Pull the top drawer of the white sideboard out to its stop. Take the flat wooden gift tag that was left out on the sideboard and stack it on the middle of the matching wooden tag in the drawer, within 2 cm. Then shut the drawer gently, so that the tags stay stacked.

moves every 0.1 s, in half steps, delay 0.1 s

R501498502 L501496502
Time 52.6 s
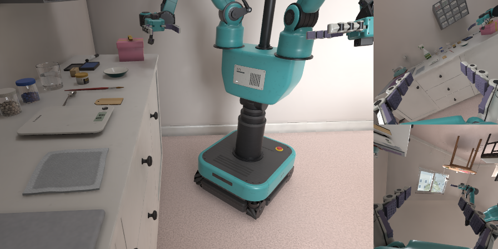C528 R478541533545510411589503546116e504459598 L593531441400507500502528596116e638454502

R501496502 L501500502
Re507504500 L501506502e499510498
Re515506502 L501514502e499518498
R501496502e523512502 L501524502e500528500
Re528514504 L501530502e500536500
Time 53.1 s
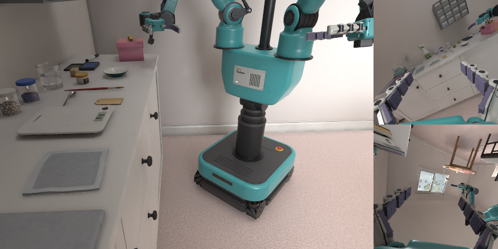C528 R478541533545510411589503546116e505459598 L593532441400507500502527596116e638455502

Re535518504 L501538502e500542500
Re538522505 L501542502e500546500
Re541524505 L501546502e500550500
Re541528505 L501546502e498552501
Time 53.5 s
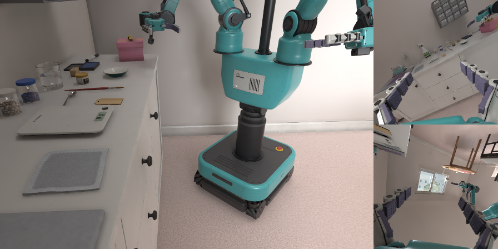C528 R478541533545510411589503546116e511462599 L593539441400507500502527596116e638462502

Re539528506 L501544502e498550501
Re534526505 L500540504e498544501
Re528524504 L500536504e499538498
R501498502e521520503 L499528503e501532497
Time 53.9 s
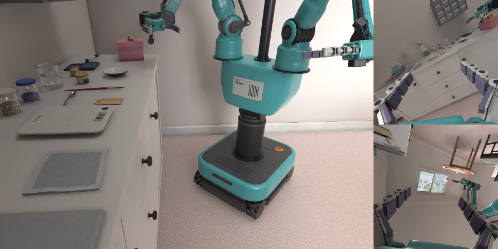C528 R478541533545510412589503546116e518466600 L593547441400507501502527596116e638470502

Re513516502 L501520502e501524497
hold
hold
hold
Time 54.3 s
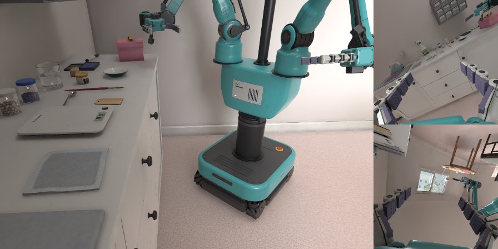C528 R478541533545510411589503546116e522469601 L593551441400507500502527596116e638474502

L479510497501500497497
L456524490502498492493
L426540483506496487500
L406550478507496481494
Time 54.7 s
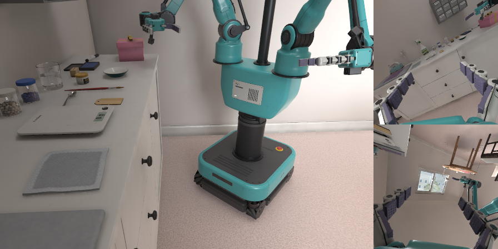C528 R478541533545510411589503546116e522469601 L590553440400508500503527596109e637475501

R499498503 L394558477509496480500
L387562474508494479496
L384564473508494479500
L384564473508494479495
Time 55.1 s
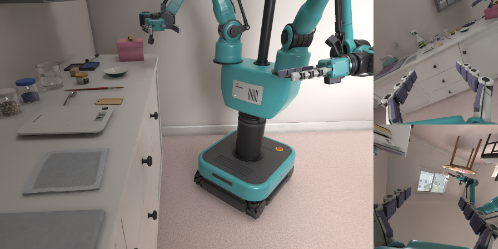C528 R478541533545510411589503546116e522469601 L573562436402519499503522597099e629476497

L384564473508494479500
L384564473507494477496
L383564471507494477500
L383564471507494477495
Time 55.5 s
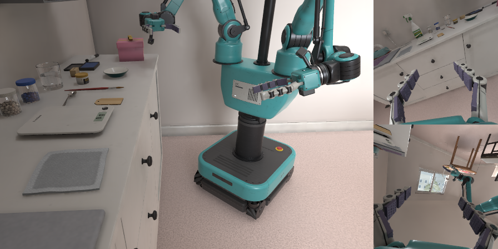C528 R478541533545510411589503546116e522469601 L554574431405531497503517599089e619480492

L383564471508492479500
L384564473508492479495
L384564473508494479500
L383562471508494479496
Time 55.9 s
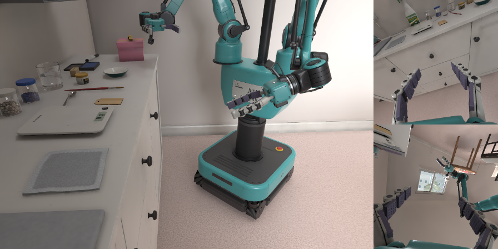C528 R478541533545510411589503546116e522469601 L534585426410543496501512599079e608484489

L383562471508494479500
L383562471508494479495
L384564473508494479500
L383564471508494479495
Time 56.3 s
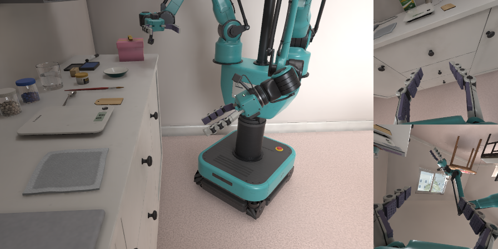C528 R478541533545510411589503546116e522469601 L514596421416554496500507600069e596492486

L383564471508494479500
L385562470508494479496
L388560475506494482500
L393554479505494485496
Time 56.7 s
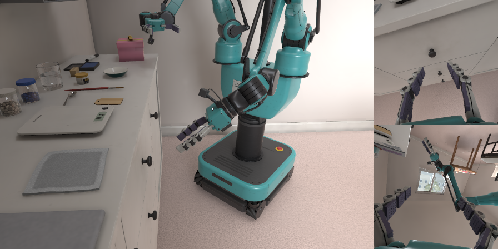C528 R478541533545510411589503546116e522469601 L494608416423564497498502600060e584502483

L404548486
L417540491501498494500
L439532496
L456524497
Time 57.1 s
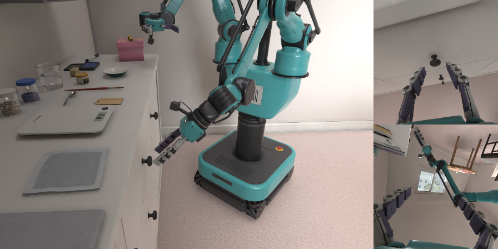C528 R477541533545510411589503546116e522469601 L477617414428569497496500600056e574515482

L476516499
L486508500498498501460
L496502500498498501460
L498500501500500500460
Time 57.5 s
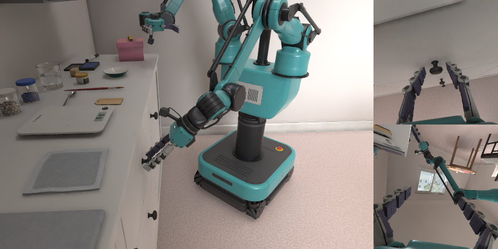C528 R477541533545510411589503546116e522469601 L471621413428570497496500600056e571521482

hold
L502498499500500500460
hold
hold
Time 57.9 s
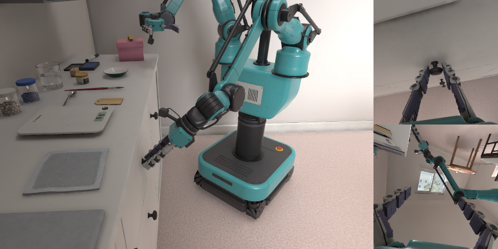C528 R477541533545510411589503546116e522469601 L470621413428570497495500600033e571521482

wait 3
L520498502
L542498502
L573498504
L605498506501500497500
L632498507501500494500
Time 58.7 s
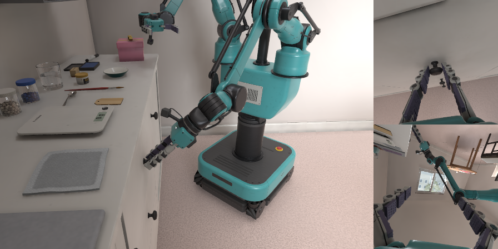C528 R477542533545510411589502546116e522469601 L473621413427568496495501600033e572519481

R505496497 L645498506
R494504483506502501500 L648498507
R479512462511506503497 L648498507501500494500
R464520435518510506500 L648498507
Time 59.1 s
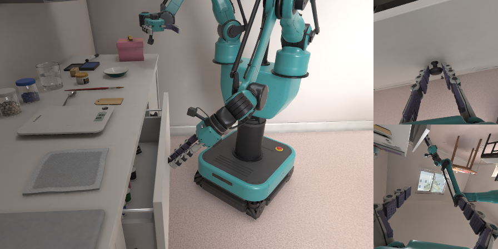C528 R477542532545510411589502546116e522469601 L494621414428569496495501600033e581511479

R453526414523514507495 L648498507502500492500
R447532399526516508500 L648498507
R442534392529518508500 L648498507
R440536391529518508500 L650498506501500494500
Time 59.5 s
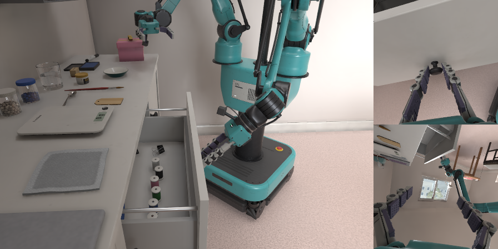C528 R470546519540522411591500540111e521470597 L516621415429570496496501600033e591505477

R440536391530518507497 L650498506
R440536391530520507500 L645498506
R440536391530520507500 L640498505501498494500
R440536391530520510500 L624498506
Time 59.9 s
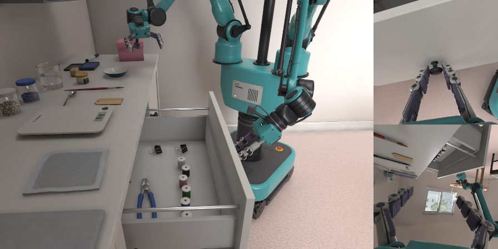C528 R459553501530538413595497532108e518472590 L539621417429571497496501600033e602501476

R440536391530518510497 L608498504500498493500
R440534391529518508500 L592498504
R440536391529518508500 L579498503501498494500
R438536393529518508500 L565498502
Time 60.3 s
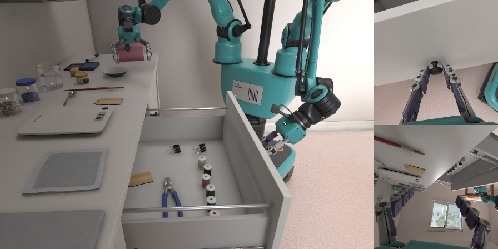C528 R449560483520554418598497522105e515476581 L556621417430571497496501600033e611499475

R441536393529518508500 L552498501
R441534398529518508500 L543498501
R445532404526518508500 L538498500
R457524423520514506500 L536498501
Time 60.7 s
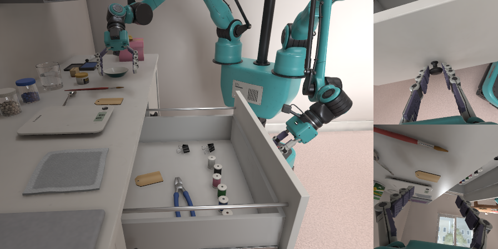C528 R438567465511568427599497512105e510485570 L564621418430572497496501600033e615499475

R471516445513510506500 L535498499
R484508470508506505500 L529498501
hold
hold
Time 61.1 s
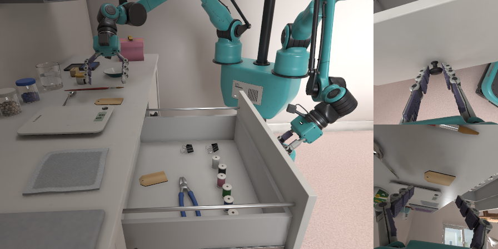C528 R432571454504575434600499506105e507492562 L567621418430572497496501600033e617498475

hold
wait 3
R503494501
R504492502
hold
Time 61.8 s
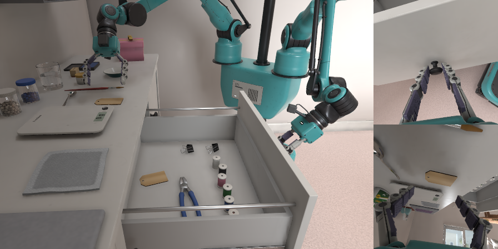C528 R431571453503575434600500505105e507493562 L567621418430572497496501600033e617499474

R504492502
R503494501
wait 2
R504494500507492507496 L509498499
R506494499515482517491 L504498500
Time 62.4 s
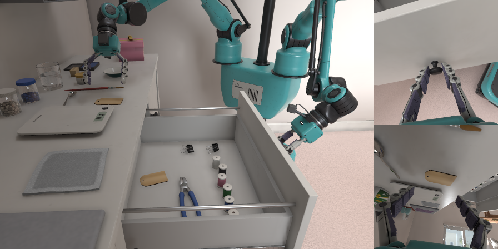C528 R432570453503575434600500505105e507492562 L567621418430572497496501600033e617498474

R508494497521474522500 L503498498
R506494499523470526496
R505494497524468527500
R507494496525468529496 L504498500
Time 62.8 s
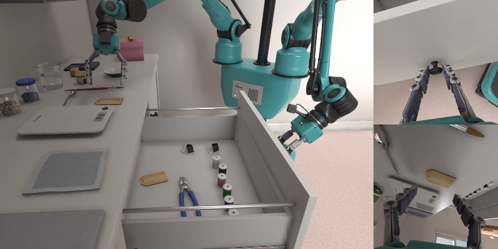C528 R433570453503582442598509518091e507494560 L567621418431572497496500600033e617498475

R505494497525468529500
R506494499525468529496
R506496499524468527500
R506496499524470527497
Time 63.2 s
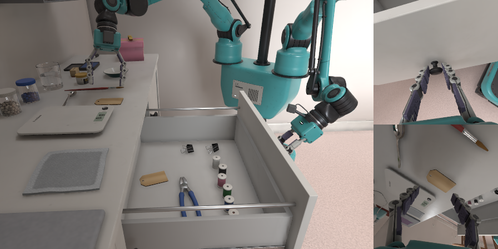C528 R433570452498589455590521538083e509496556 L567621418431572497496500600033e617498475

R505498497525470529500 L503498498501500497500
R504498500527470528500
R504500500527468528500
R504500500526468526500
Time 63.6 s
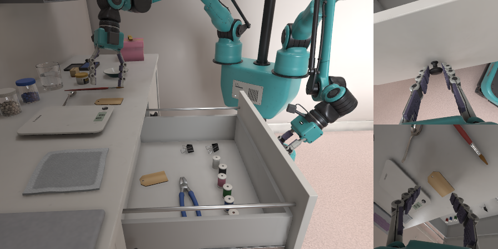C528 R434570451490594468577528557080e511498552 L567621418431572497496500600033e617498475

R503502498524468527500
R503500498525468529496
R503502498525468529500
R503502498525468529495
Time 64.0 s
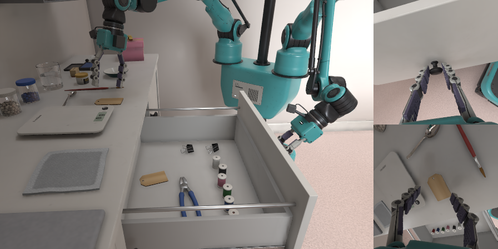C528 R434570451480596479560529575080e513499549 L567621418431572497496500600033e617498475

R503502498524468527500
R502502499524468527500
R503502501525468529500
R503504501525468529500
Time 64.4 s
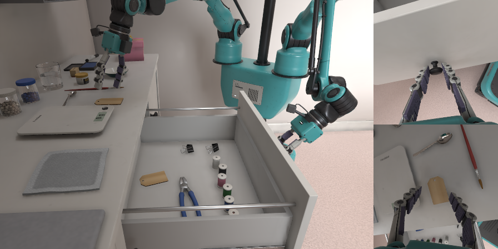C528 R435571450467594488540525588075e516500546 L567621418431573497496500600033e617498475

R503504498527470528500
R503504498527470528497
R503502498527470528500
R503502498524468527496
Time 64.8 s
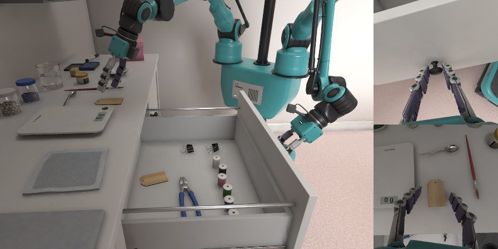C528 R435572450454589494519516597075e520499544 L567621418431573497496500600033e617498475

R502502499523470526500
R502502499521472522500
R502500499515482517500
hold
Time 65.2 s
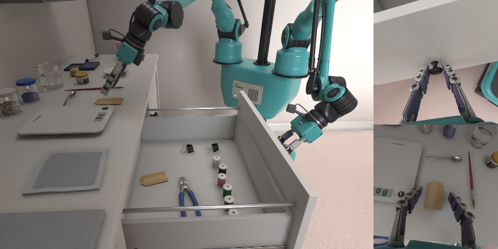C528 R436573449442581497500504600071e523498543 L567621418431573497496500600033e617498475

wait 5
R499498503
hold
hold
R494514501
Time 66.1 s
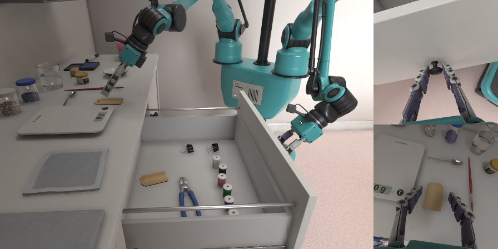C528 R436574449439579497496500600071e524498543 L567621418431573497496500600033e617498475

R489528502
R488536500
R491532501
R497528502
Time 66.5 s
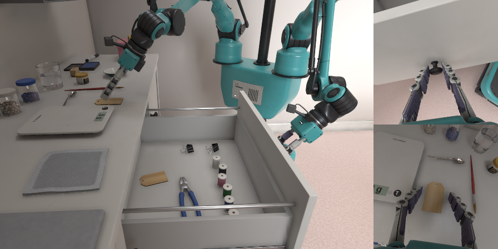C528 R434578449439579497496500600071e523500542 L567621418431573497496500600033e617498475

R498524501
R499518503
R499510503500500500476
R501506502
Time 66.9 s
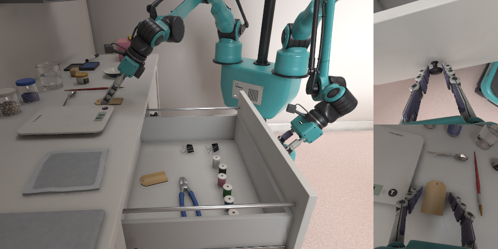C528 R434582449438579497496500600071e522502541 L567621418431573497496500600033e617498475

hold
hold
R497510499
hold
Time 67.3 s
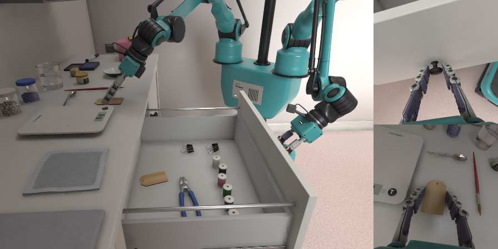C528 R434582450438578497496500600055e522502541 L567621418431573497496500600033e617498475

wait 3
R502488499499496498500
R508466497499492498500
R530442495499488498490
R558428495500486500500
R591446491500482500500
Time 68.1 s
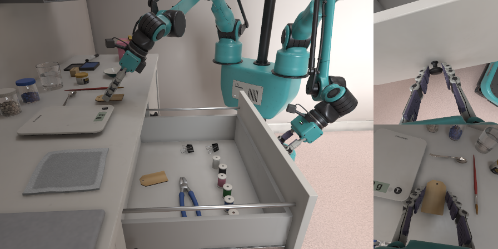C528 R436576449439579494491500600055e523499542 L567621418431573497496500600033e617498475

R613472484500482500500
R625494481500482500500
R633504479500482500500
R633506479500482500500
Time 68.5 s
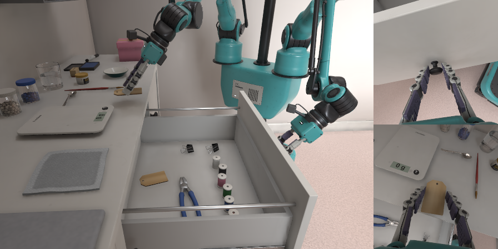C528 R455572446439579488481500598055e532490547 L567621418431573497496500600033e617498475

R631510480500482500500
R621526472502480499500
R604550463501478497500
R569578455501478497500
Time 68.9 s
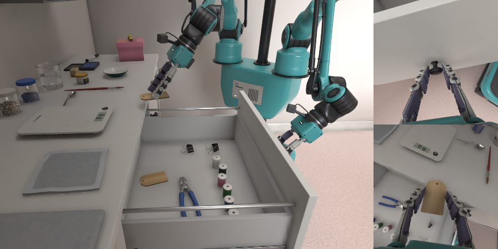C528 R477575442441578481470500595055e540485548 L567621418431573497496500600033e617498475

R532600452499478498500
R500612451500480500500 L502498499
R486618450499482498500
R479618452499482498500
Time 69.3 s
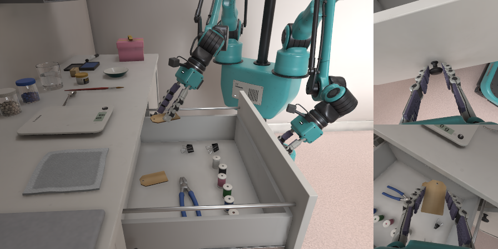C528 R482592433444578474458500591055e541493541 L567621418431573497496500600033e617498475

R476616454499482498500
R477612455500482500500
R478604457500484500500
R483584466500488500500
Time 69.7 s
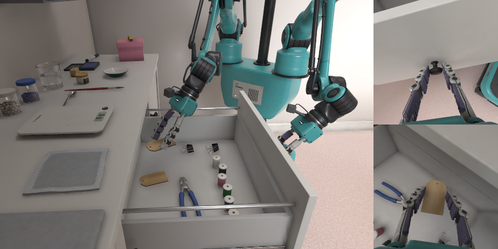C528 R478612425447579469449500586055e537508531 L567621418431573497496500600033e617498475

R487560475500490500500
R493532488 L503498498
hold
hold
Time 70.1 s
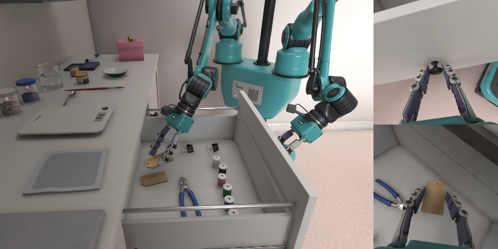C528 R476623421448579466445500583055e534519527 L567621418431573497496500600033e617498475

hold
R489518493
R479540485
R472562482
R477568486
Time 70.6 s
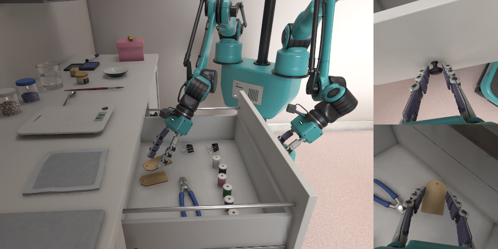C528 R474626419449579466445500583055e533523526 L567621418431573497496500600033e617498475

R488560491
R495546496
R498534501
R499526503
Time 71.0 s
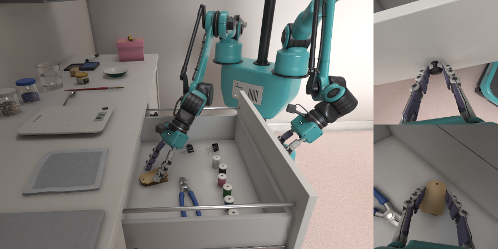C528 R472637417448579466445500583055e531534523 L567621418431573497496500600033e617498475

R499516503
R501512502
hold
hold
